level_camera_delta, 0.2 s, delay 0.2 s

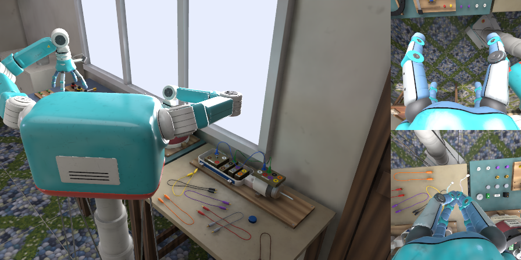R -166 790 1304, -33 90 -27, 4 30 95, 0, tips 0 -6 124, 3 0 126, 0 8 124, -3 0 122. L -557 572 1367, 0 100 1, 100 0 -5, 126, tips 0 73 123, 73 0 123, 0 -73 123, -73 0 123. Base. Camera 1046, 1 50 87, 100 -2 0

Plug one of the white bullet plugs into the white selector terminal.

R531516538500500500500t500536466i455500445m500456449r539500454 L500500500
